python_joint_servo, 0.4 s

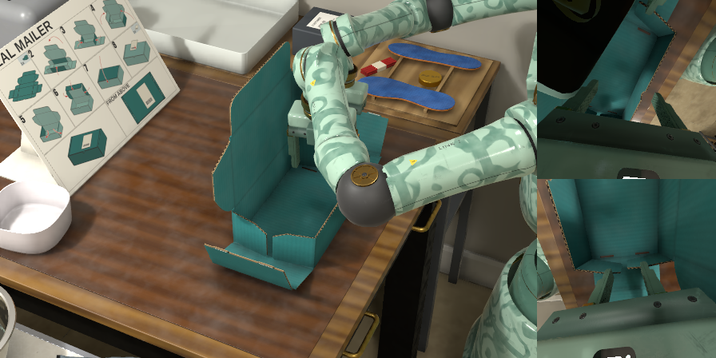R joints 78 10 -70 86 103 -116 17, 523 19 83, 2 14 -99, 100 1 3, 48. L joints 85 37 -73 105 121 -119 17, 500 149 121, -4 -6 -100, -100 -2 4, 94. Torso joints 213. Base. Camera 168 1358 1101, 26 -73 -63, -94 -33 -1
right.servo_j([1.356, 0.166, -1.215, 1.502, 1.789, -2.017, 0.291])
right.gripper.move(0.048)
left.servo_j([1.486, 0.647, -1.276, 1.834, 2.107, -2.083, 0.295])
left.gripper.move(0.094)
torso.move(0.213)
base.move(0.000, 0.000, 0.000)

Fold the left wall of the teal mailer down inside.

right.servo_j([1.347, 0.162, -1.219, 1.493, 1.780, -2.012, 0.286])
left.servo_j([1.570, 0.876, -1.280, 1.791, 2.194, -2.055, 0.494])
left.gripper.move(0.074)
